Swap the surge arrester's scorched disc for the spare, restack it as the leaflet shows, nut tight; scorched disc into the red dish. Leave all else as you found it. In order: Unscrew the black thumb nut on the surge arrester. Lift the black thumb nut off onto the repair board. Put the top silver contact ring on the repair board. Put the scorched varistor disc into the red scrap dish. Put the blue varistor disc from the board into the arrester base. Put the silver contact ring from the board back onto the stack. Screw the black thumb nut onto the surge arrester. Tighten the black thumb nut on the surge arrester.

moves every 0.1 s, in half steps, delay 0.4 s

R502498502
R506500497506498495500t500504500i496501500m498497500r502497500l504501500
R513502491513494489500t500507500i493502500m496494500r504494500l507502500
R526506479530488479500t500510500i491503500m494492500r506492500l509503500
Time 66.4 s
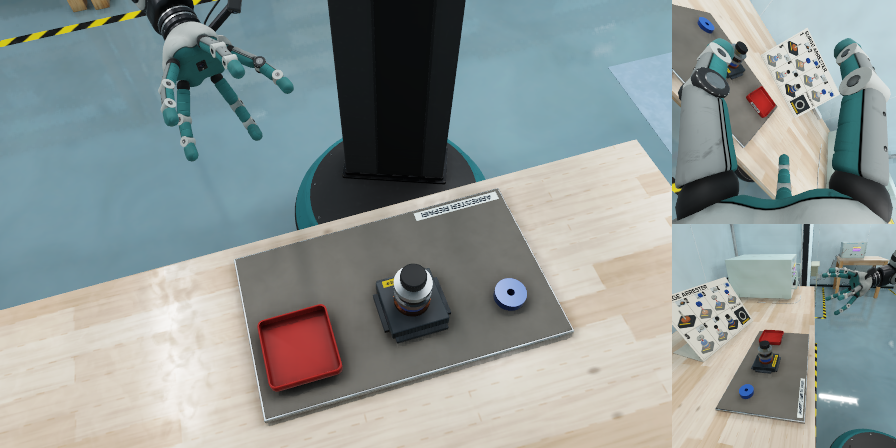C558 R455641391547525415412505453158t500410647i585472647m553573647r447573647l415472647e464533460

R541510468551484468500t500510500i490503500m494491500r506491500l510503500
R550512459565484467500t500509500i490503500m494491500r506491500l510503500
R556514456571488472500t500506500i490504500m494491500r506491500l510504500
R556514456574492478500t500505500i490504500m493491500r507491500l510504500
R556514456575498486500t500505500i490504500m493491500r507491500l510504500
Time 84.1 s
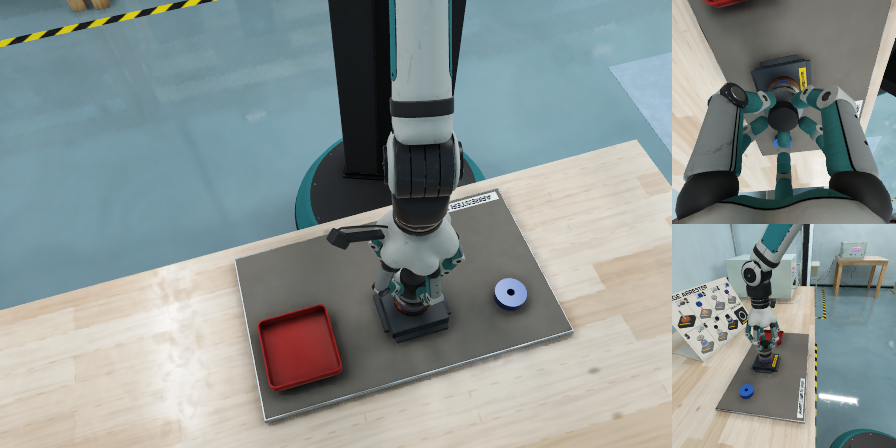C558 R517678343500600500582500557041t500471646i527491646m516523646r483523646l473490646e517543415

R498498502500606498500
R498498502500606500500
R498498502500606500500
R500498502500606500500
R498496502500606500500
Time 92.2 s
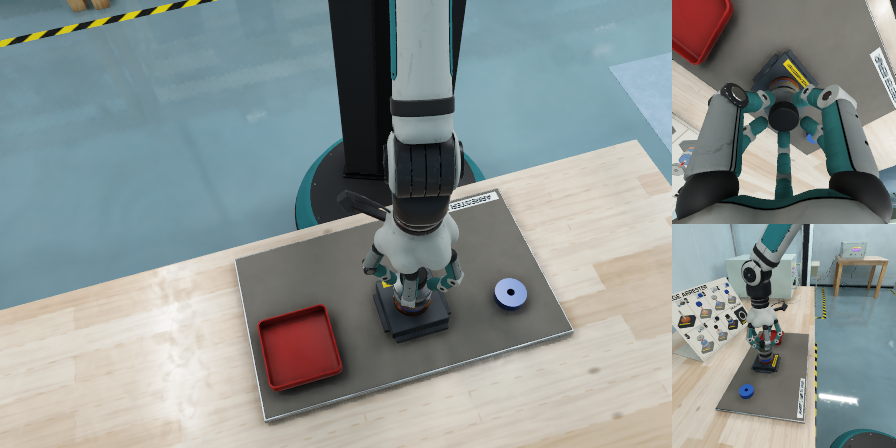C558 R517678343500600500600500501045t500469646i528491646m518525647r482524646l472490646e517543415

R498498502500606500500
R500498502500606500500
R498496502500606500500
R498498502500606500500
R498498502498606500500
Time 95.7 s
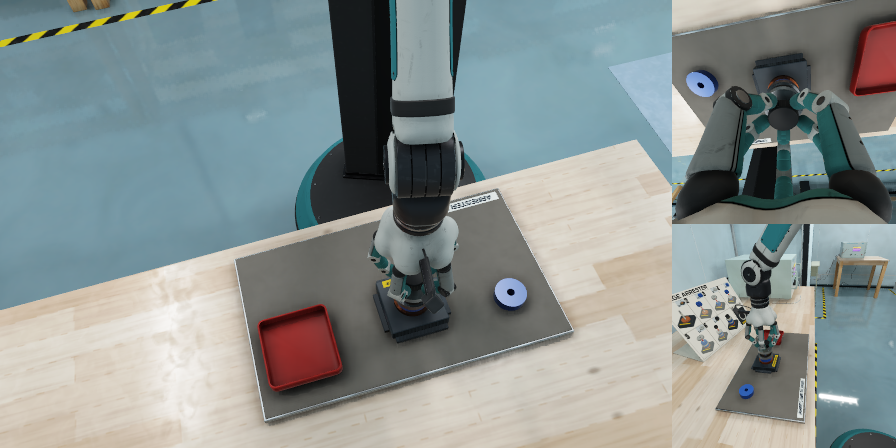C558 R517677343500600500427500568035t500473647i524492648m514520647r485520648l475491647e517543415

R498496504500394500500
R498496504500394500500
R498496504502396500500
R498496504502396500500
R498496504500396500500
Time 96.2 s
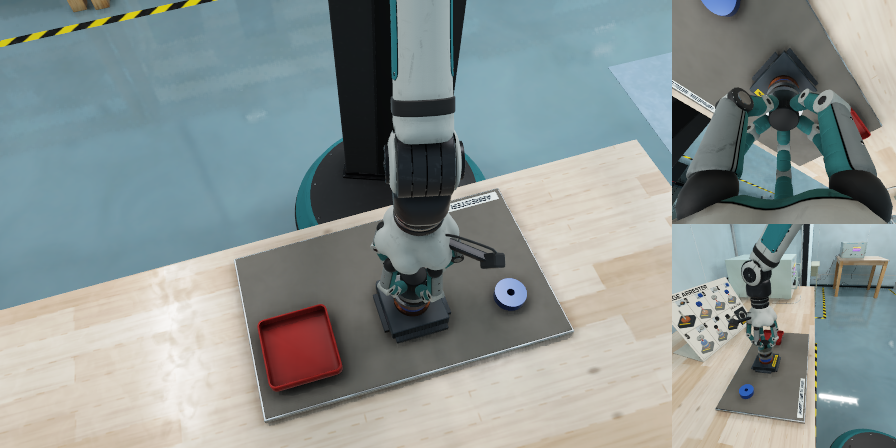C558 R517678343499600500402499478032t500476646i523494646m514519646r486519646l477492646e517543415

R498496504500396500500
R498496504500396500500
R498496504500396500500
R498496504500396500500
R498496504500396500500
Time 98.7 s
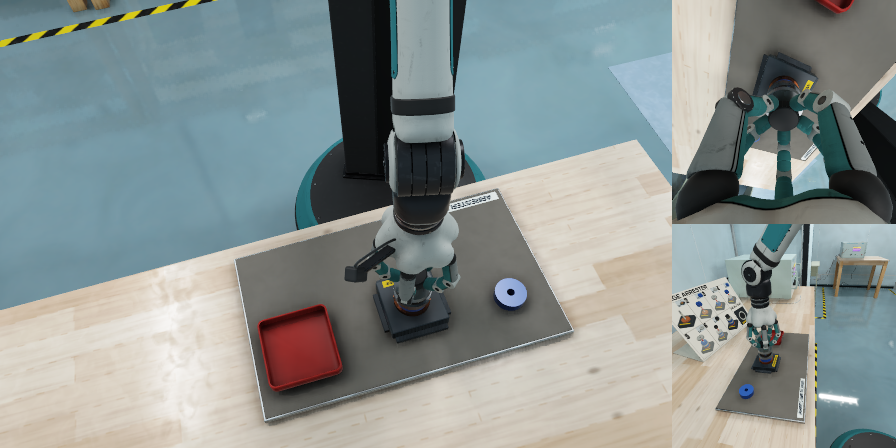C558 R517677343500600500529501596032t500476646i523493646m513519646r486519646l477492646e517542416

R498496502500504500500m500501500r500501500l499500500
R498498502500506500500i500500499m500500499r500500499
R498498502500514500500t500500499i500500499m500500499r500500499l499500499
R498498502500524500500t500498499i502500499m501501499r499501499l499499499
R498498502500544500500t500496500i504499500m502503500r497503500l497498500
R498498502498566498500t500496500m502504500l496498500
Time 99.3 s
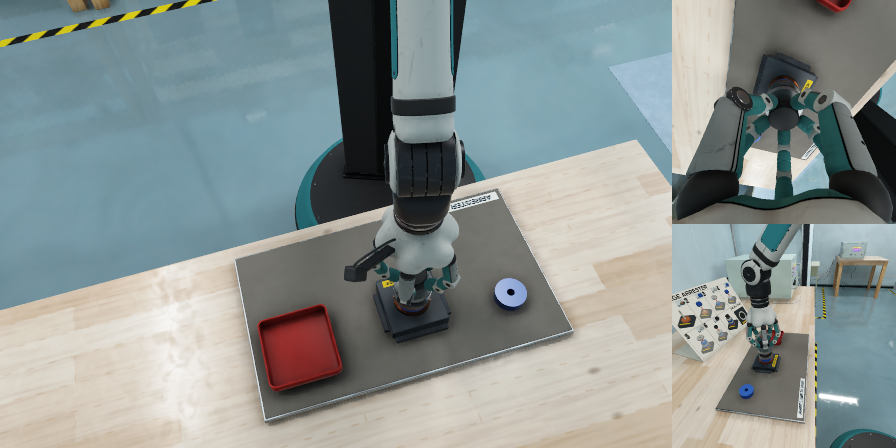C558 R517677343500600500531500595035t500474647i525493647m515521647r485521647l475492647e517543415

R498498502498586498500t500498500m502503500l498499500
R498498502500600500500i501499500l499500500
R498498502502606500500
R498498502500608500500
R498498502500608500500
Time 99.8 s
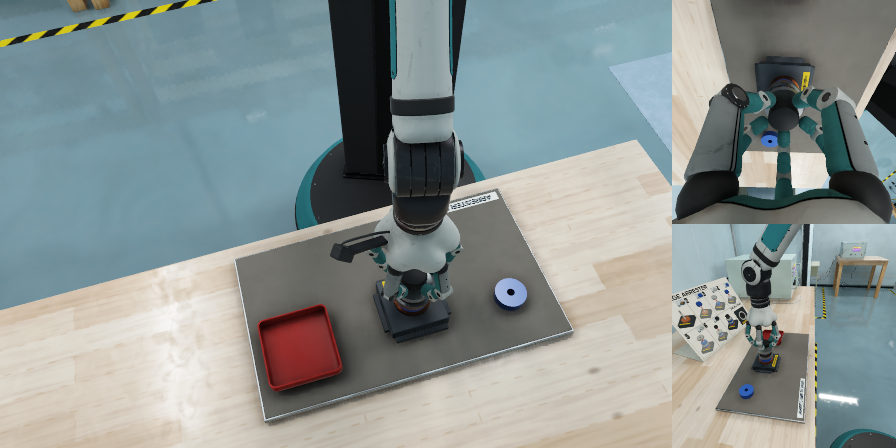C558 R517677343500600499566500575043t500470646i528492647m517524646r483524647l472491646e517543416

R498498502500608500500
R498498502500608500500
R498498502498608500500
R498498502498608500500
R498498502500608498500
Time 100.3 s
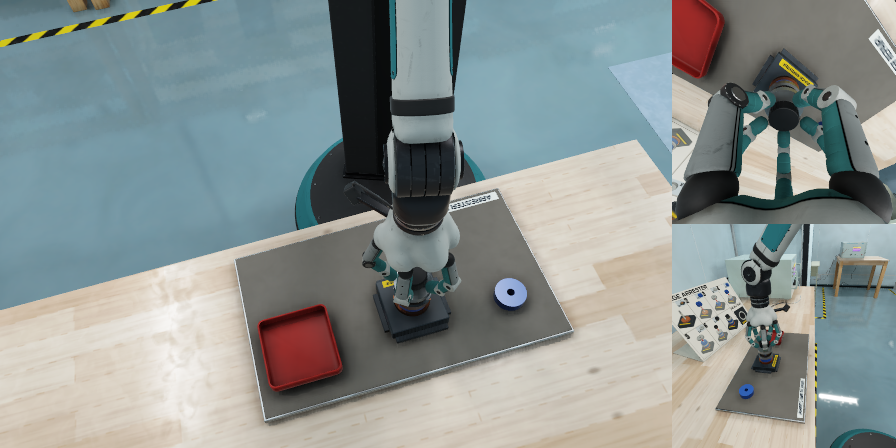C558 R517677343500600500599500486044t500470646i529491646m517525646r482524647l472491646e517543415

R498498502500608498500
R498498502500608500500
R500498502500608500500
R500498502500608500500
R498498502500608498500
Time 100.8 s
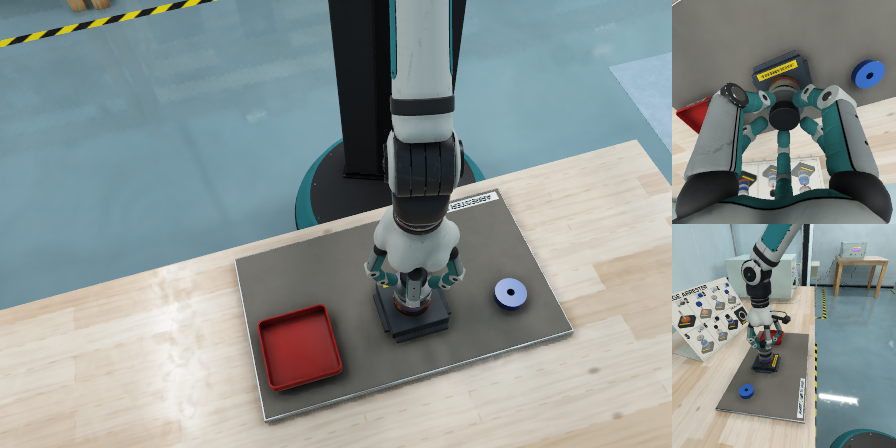C558 R517677343500600500541500409044t500470646i529491646m517525646r482524647l472491646e517543416

R498498502500608498500
R498498502500602500500
R498498502500592500500
R498498502498572500500
R498498502498550500500
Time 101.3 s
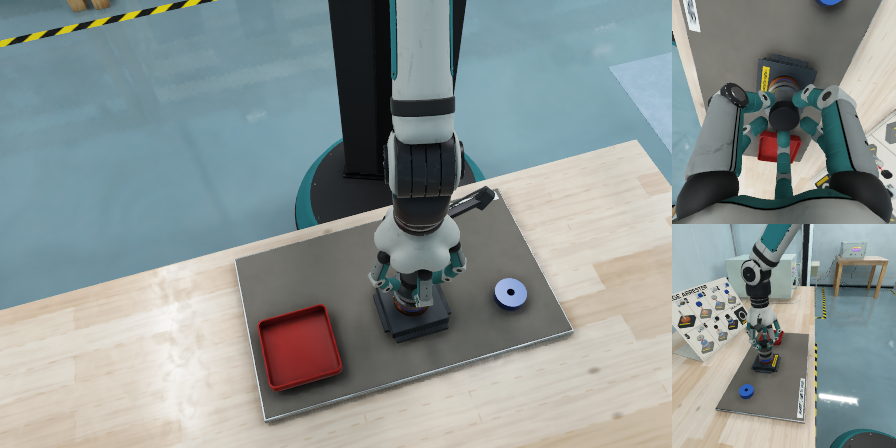C558 R517677343500600500444500417044t500470646i529491646m517525646r482524647l472491646e517543415

R498498502500528500500
R498498502500512500500
hold
hold
R498496504500496500500t500501500i498500500m499498500r502498500l501501500
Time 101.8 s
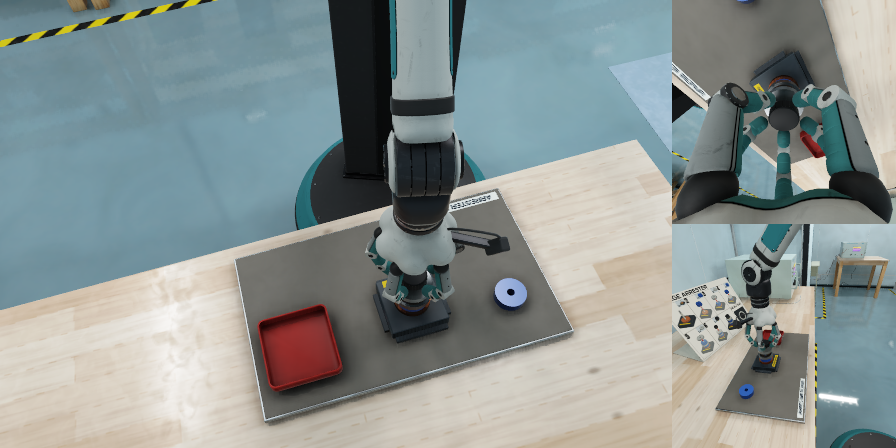C558 R517677343500600500405500470044t500470646i529491646m517525646r482524647l472491646e517543415

R498498504500494500500t500504500i495501500m498496500r503496500l504501500
R498498502500490500500r503496500
R498498502500482500500t500504501i495502500m498496500r503496500l504501500
R498498502500464500500t500504501i500501500m497497501r503496500l504501501
R498498502500444500500t500499500m499499500r504496499l504502500
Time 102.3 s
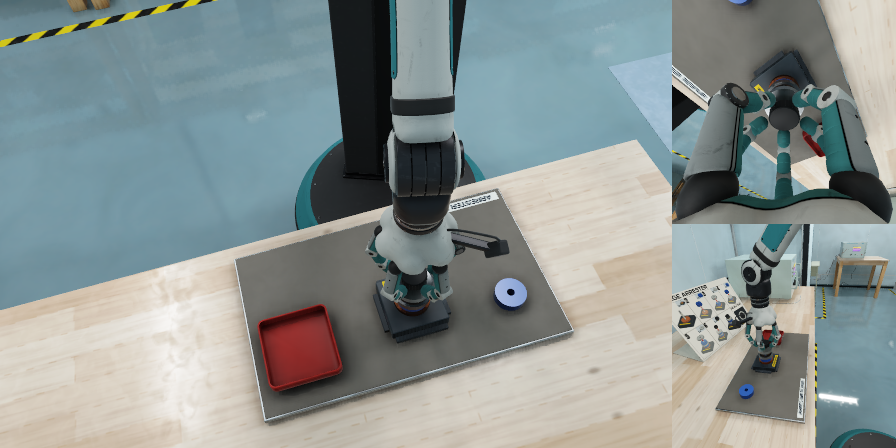C558 R517677343500600500404500471043t500471646i528491646m517524646r483523647l472491646e517543416

R498498502500420500500i500499500m501500500r501500500l505502500
R498498502500402500500t500506497i491502496m496493496r505494496l506502496
R500498502500396500500t500512495i484504493m491488493r509488492l512504493
R500498502500394500500t500516493i478506489m487482489r513483488l518507489
R500498502500392500500
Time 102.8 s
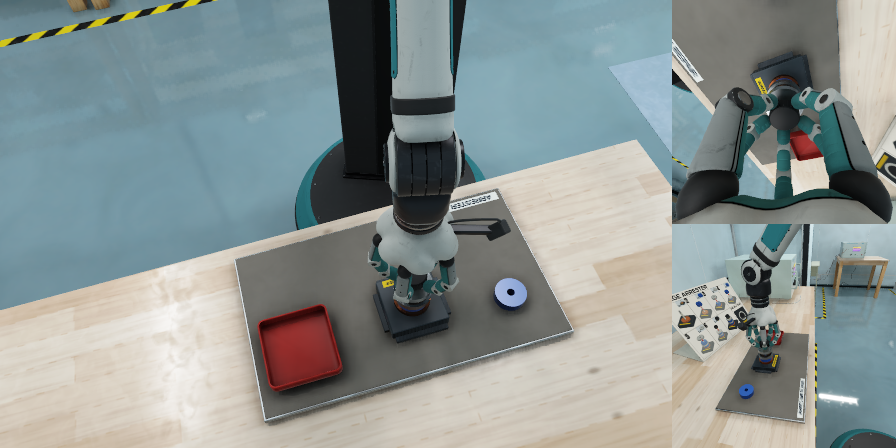C558 R517677343500600500420500441035t500474647i526493647m515521647r485519647l477492647e517543416

R498496504500392500500r514483489l518507490
R498496504500394500500m490483490
R498496504502394500500r514484489
R498496504500394500500
R498496504500394500500
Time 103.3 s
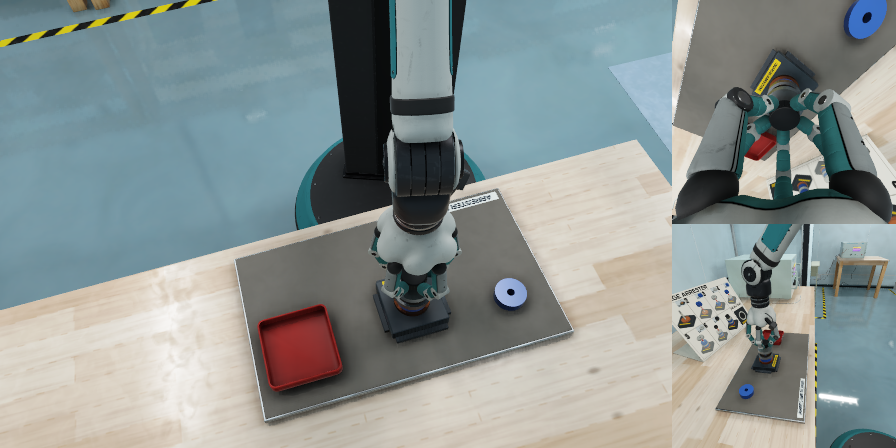C558 R517677343500600500504500400032t500476646i524493646m513521646r485518646l478492646e517542416

R498496504500394502500
R498496504500392502500
R498496504500392500500
R498496504500394500500
R498496504500394500500
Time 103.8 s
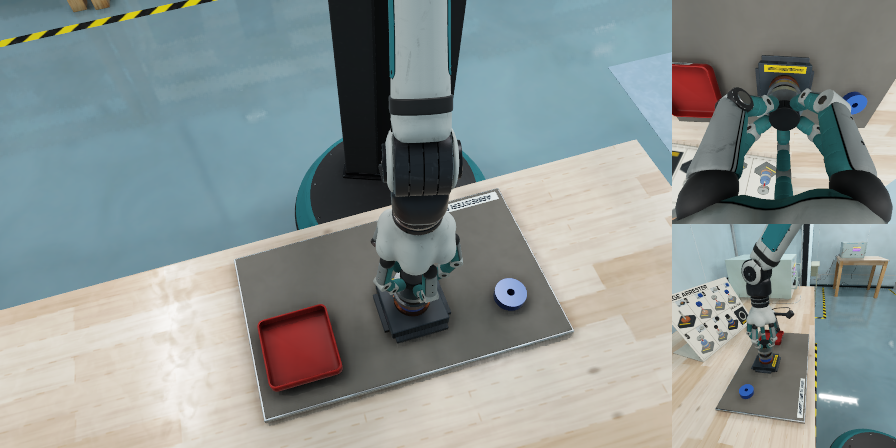C558 R517677342500600500586500449032t500476646i524493646m513521646r485519647l478493646e517542416

R498496504500392502500
R498496504500392502500
R498498504500398500500
R496498504500406500500
R496496504500428500500
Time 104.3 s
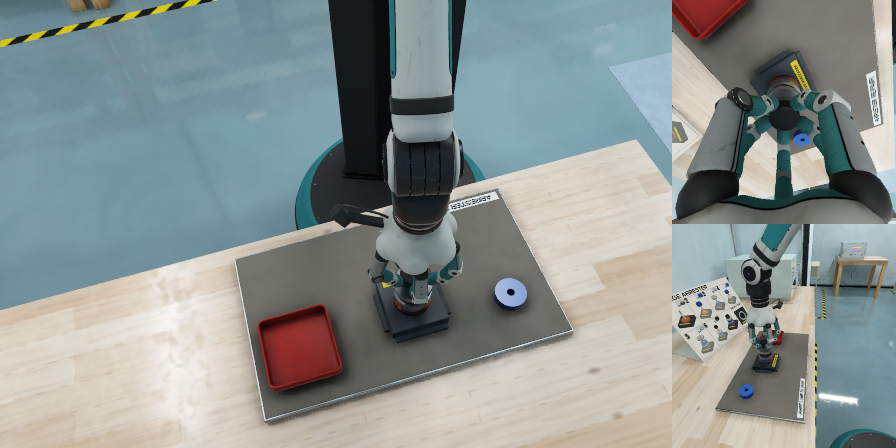C558 R517677343500600500590500544032t500476646i524493646m514520646r486519647l478493646e517542416

R498490504500464500500
R496488504
hold
R498496502
Ri481507490r513483489l517506491
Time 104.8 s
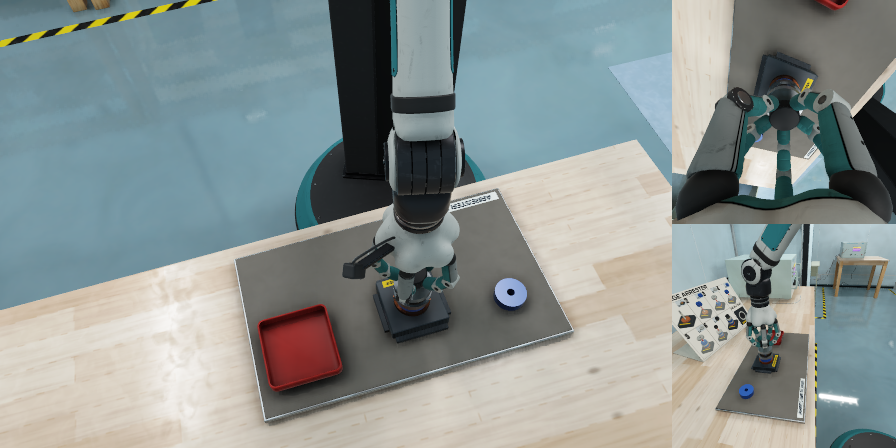C558 R517676343500600500530500595032t500476646i524493646m514520646r486519647l478493646e517542416

hold
R497492508t499516492i479508488m488481488r514481487l519507489
R492482521t499516492i478508488l520507489
R485478546500502500500t499516492
R478484573500504500500t499516492m487481488r514480486
R473504591500506500500
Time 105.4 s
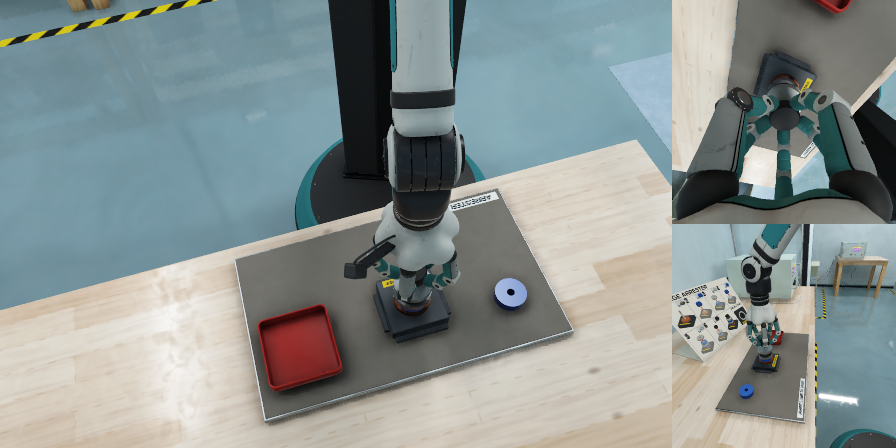C558 R517675343500600500529500596032t500476646i524493646m514520646r486519647l478493646e517541417

R474528593500506500500
R478554581502506500500
R482580558502506500500
R488592537
R494584521
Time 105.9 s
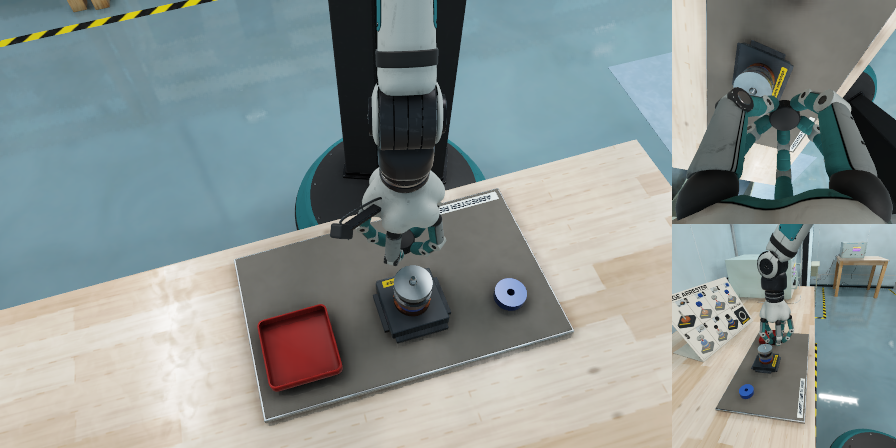C558 R514672354500600500531501595032t500476646i524493646m514520646r486518646l478493646e515533425

R497562510
R498538504
R498520502
hold
Rt499517492m488480488r515481487l519508490
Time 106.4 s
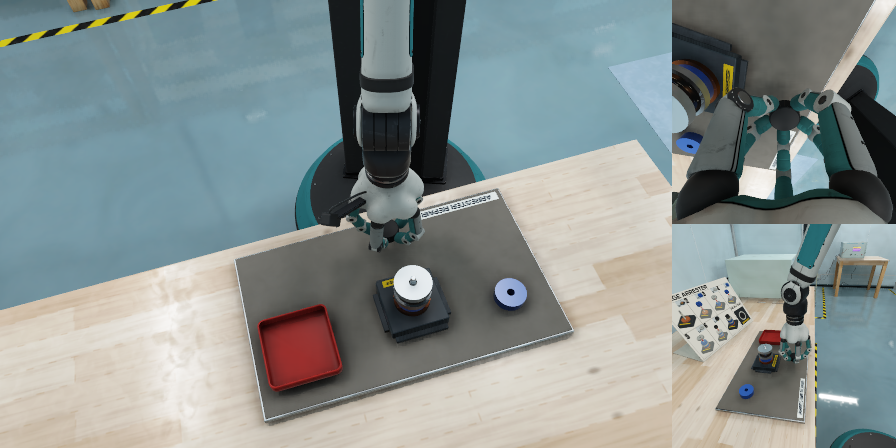C558 R509693371500600501536499593032t500476646i524494646m513520646r486518646l478493646e513540418

hold
hold
Rt500509496i487504494m493488494r508489494l511504495
R498500502500498500500t500501500i499500500m499499500r501499500l501500500
Rt500499500i501500500m500501500r499500500l500499500
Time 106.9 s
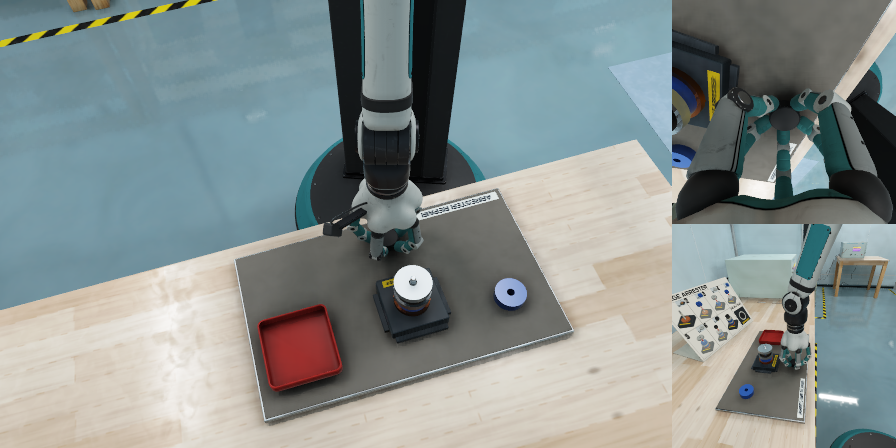C558 R509699371500600500535500593032t500476646i524494646m513520646r486518646l478493646e513544414

Rl499500500
Rt500499499i500500499m500500499r500500499
R498496502t500499499i501500499m501500499r500500499l499500499
R498480502t500495499i504499499m503503499r498503499l496499499
R498460502t500490500i508497500m506507500r494509499l490497499
R500432498t500489500i510496500m507509500r493511500l488496500
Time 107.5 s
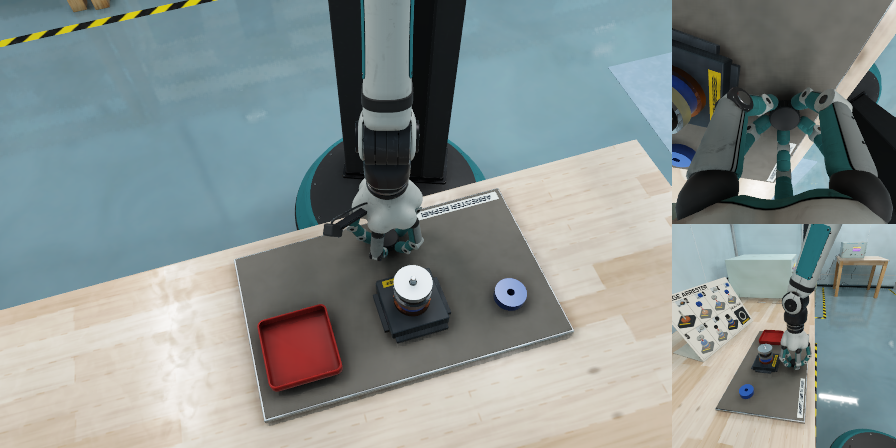C558 R509699371500600500535500594035t500475647i526493647m514522647r484520647l476492647e513544414

R503410492t500488501i511495501m508509501r493511501l488496501
R507406473500498500500m506507501r495508501l491497501
R513416452500496500500
R520440425500494500500
R525466409500494500500
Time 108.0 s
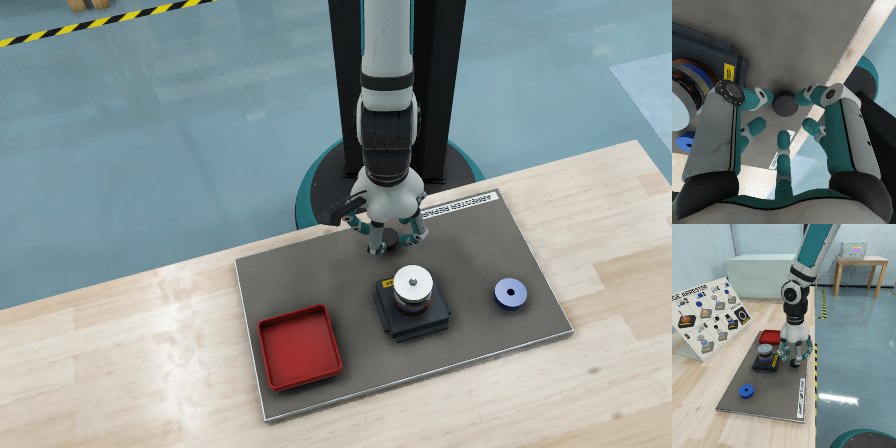C558 R510688370500600500535500594055t500464646i534490646m520529646r479528646l467489646e513539419

R523492411500494500500
R520510423
R513532452500498498500
R506548479
R499544494
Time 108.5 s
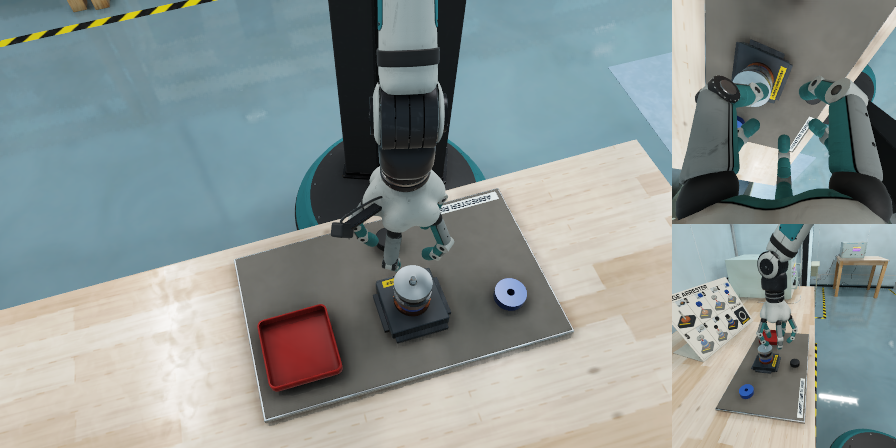C558 R515672352499600500531500595068t500458647i539487647m525534647r475534647l460487647e516534424

R498530500
R498514502
hold
hold
hold
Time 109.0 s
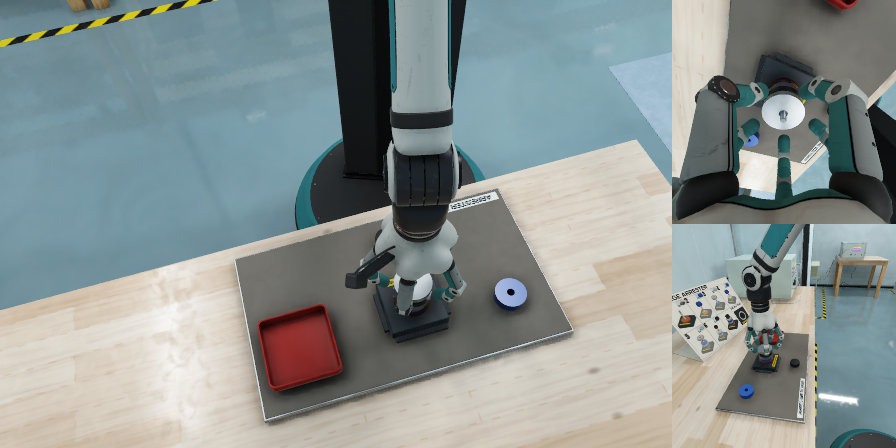C558 R517682343500600501529499596068t500458647i539487647m525534647r475534647l460487647e517545414

Rt500502500i498501500m499498500r501498500l502501500
R500498504500502500500t500505500i495502500m497495500r503495500l505502500
Rt500505500
Rt500505500i495501500m497495500r503496500l505501500
Rt500505500i495501500m496495500r504496500l505501500
Rt500501500i495501500r504496500l505501500
Rt500499500i495502500m496495500r503496500l505502500
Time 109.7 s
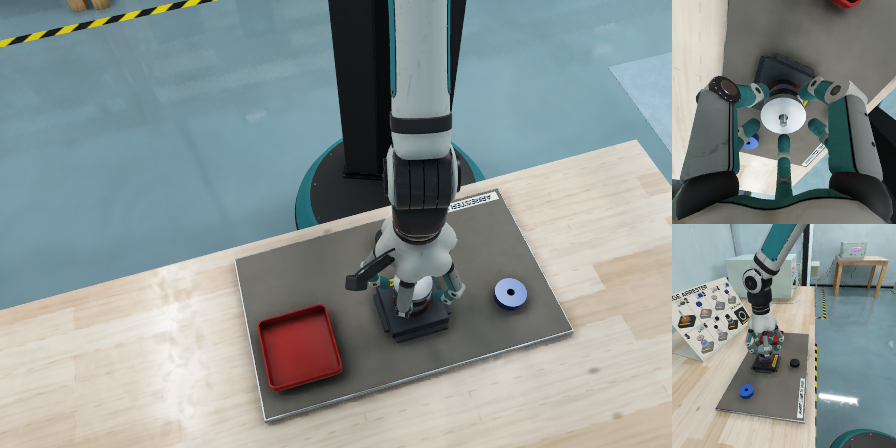C558 R517683343500600500530500595065t500460647i538488647m524533647r476533647l462488647e517546413

Ri499500500m499499500r503495500l501500500
Rt500508498i491503497m494492497r505493497l508503497
Rt500514495i483506492m489486492r510486492l517506492
Rt500519493i476508488m485480488r514481488l523508489
Rr514481488
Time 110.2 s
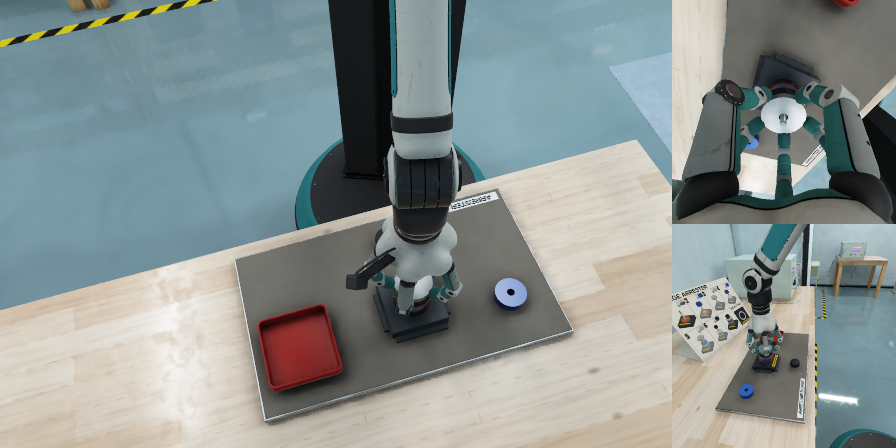C558 R517683343500600500530500595053t500463647i533489648m520527648r481526648l468489647e517546413

R498494502
R498490502
R498484502
R498478502
R500466502
R502458504
R511460513500496500500
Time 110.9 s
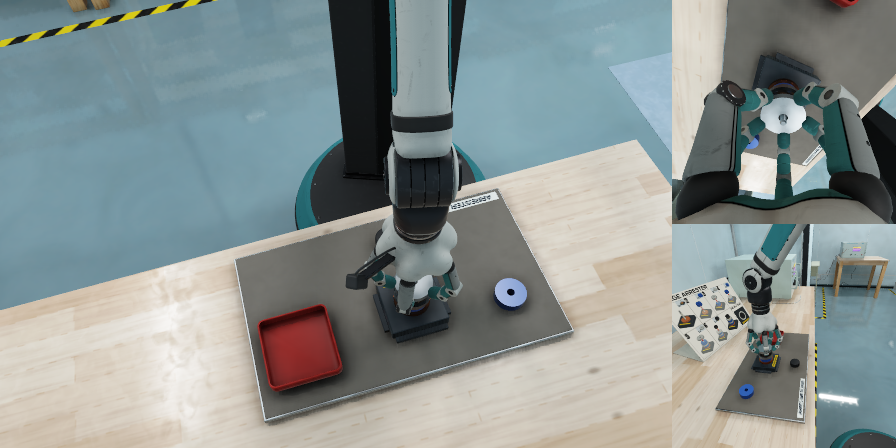C558 R517682343500600500530500595049t500466646i531490646m519525646r481525646l469490646e517545413

R525468526500494500500
R545482544500490500500
R560496558500484500500i478508489m485482489r514482489l523507489
R567512563500482500500
R565528560500484500500
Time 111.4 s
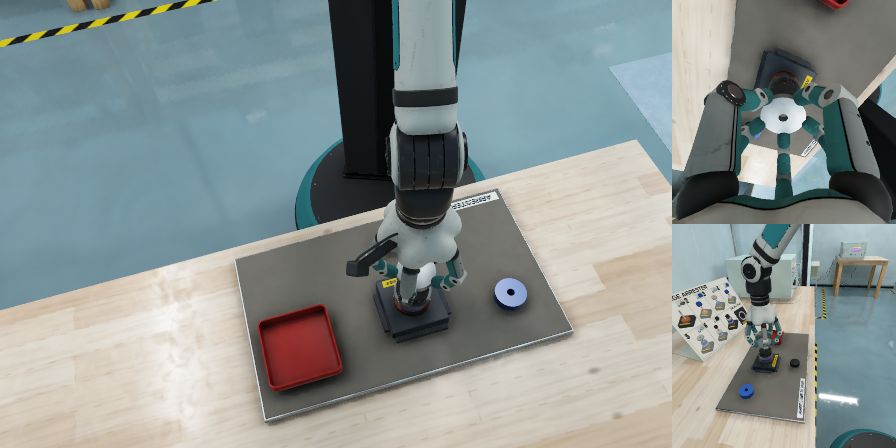C558 R519674344500600500529500596049t500466646i531490646m519525646r481525646l469490646e518540417

R554550553502486500500
R543566542500488498500
R529580529500490498500
R518582520
R507572511500498500500
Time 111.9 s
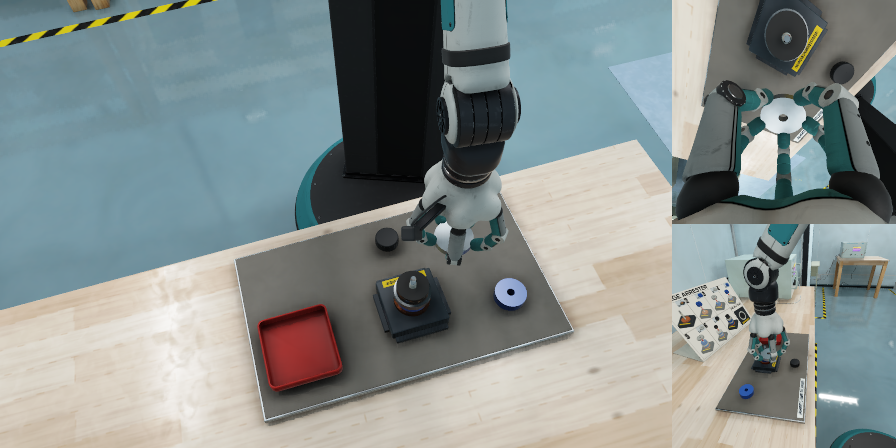C558 R534675358499600500516500599049t500466646i531490646m519525646r481525646l469490646e526535423

R501554506
R498536502
R498520502m484483489
hold
R498502502t500517493i478508490r514483490l522506490
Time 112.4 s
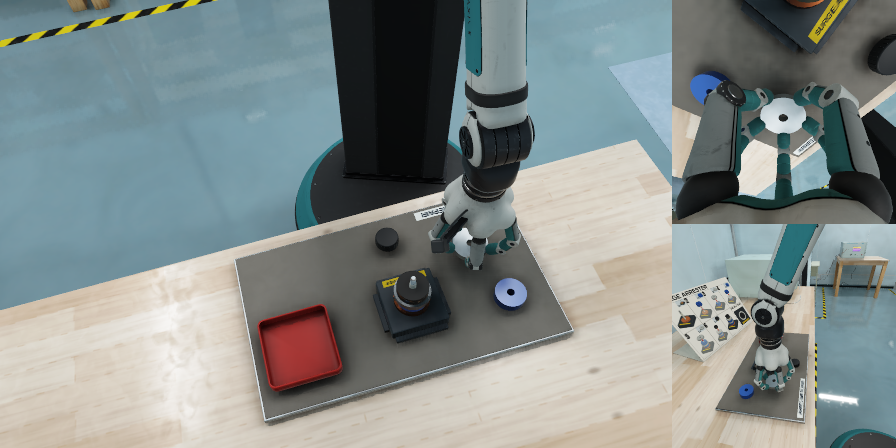C558 R542696364500600500509500600049t500466646i531490646m519525646r481525646l469490646e531545415

hold
hold
R498502502500498500500t500509497i489504496m492491496r508491496l512503496
Rt500499500i499500500m500499500r500499500l501500500
Ri501500500m501500500r500501500l499500500
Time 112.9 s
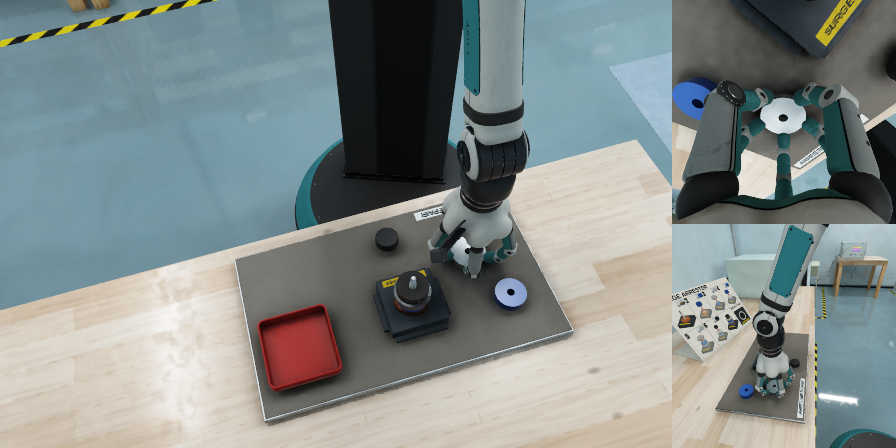C558 R542701364500600500509500600049t500466646i531490646m519526646r481525646l469490646e532549412

R498502504t500499500i501499500m501500500
Rm500501500r500501500l499500500
R498498504t500499500i501500500m501501500r499501500
R498484504t500495500i505498500m503505500r497505500l495498500
R498462502t500494500i507498500m504506500r496506500l494498500
R496434500t500496500i505498500
R492414497t500499500m502502500l498499500
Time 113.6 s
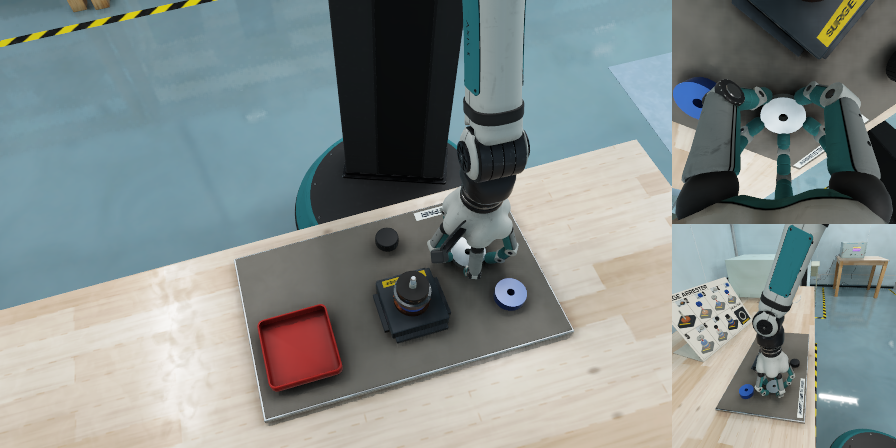C558 R542701364500600500508500600052t500464647i532489646m520527646r480527646l467489646e532549412

R478406486500504500500t500501500r500501500
R465410472500510500500
R449428457500514500500t500501500
R436450444500516500500
R427472437502518500500
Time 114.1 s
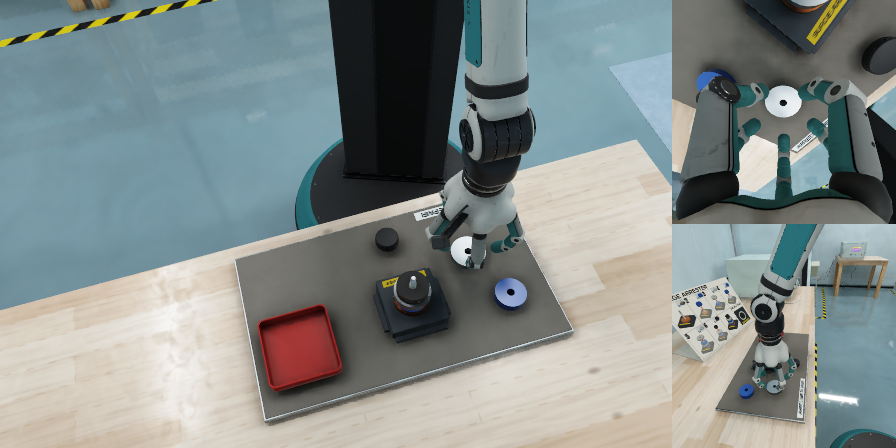C558 R541689364500600500508500600065t500459647i538487647m524533647r476532646l462487646e530540419

R425490438500518500500
R438514450500516500500
R456534464500510500500
R478550482
R492558497
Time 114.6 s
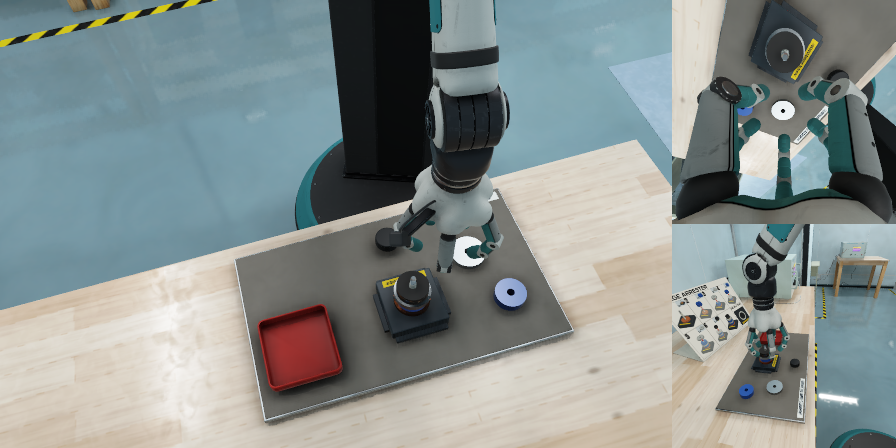C558 R527672351500600500521500598065t500460647i538487647m524532647r476533646l462487646e522536422

R498546502
R498530502
hold
R498502502
hold
